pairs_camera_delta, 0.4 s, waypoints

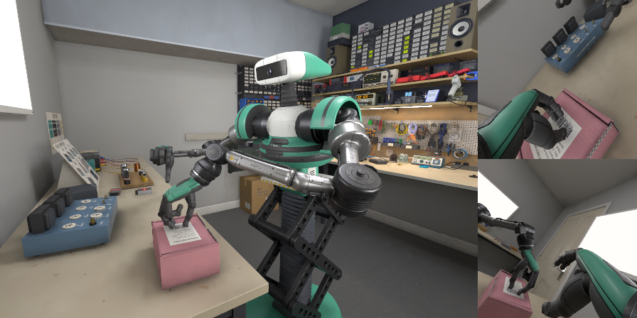R -243 38 768, 20 69 -70, 12 -72 -68, 72, tips 15 3 124, 24 90 126, 6 90 125, -10 40 66, -22 39 60. L -166 174 634, -4 99 16, 99 3 11, 20, tips 15 -30 125, 23 -64 125, 6 -64 125, -10 -40 66, -21 -39 59. Base. Camera 371, -1 -99 -17

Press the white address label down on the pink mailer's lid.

R: position x=-1 y=+1 z=+0 rotation rx=+0.1 ry=+0.0 rz=+0.0 thumb thumb_x=+0 thumb_y=+0 thumb_z=+0 index index_x=+0 index_y=+0 index_z=+0 middle middle_x=+0 middle_y=+0 middle_z=+0 ring ring_x=+0 ring_y=+0 ring_z=+0 little little_x=+0 little_y=+0 little_z=+0 | L: position x=+8 y=-32 z=-24 rotation rx=-0.1 ry=+0.0 rz=+0.0 grip=+14 thumb thumb_x=+0 thumb_y=+9 thumb_z=+0 index index_x=+0 index_y=-8 index_z=+0 middle middle_x=+0 middle_y=-8 middle_z=+0 ring ring_x=+0 ring_y=-1 ring_z=+0 little little_x=+1 little_y=+0 little_z=+0 | base forward=+0 left=+0 turn_left=+0.0
